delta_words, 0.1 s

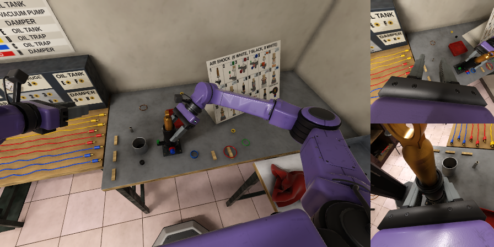R -62 532 354, -67 59 -46, -57 -1 82, 52. L -326 362 331, 23 61 76, 95 0 -30, 39. Base. Camera 651, 0 80 60, 100 0 0

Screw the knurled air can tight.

R left 1 near 1 tipnear 1 cw 26 close 9 L left 1 tipaway 0 B500500500
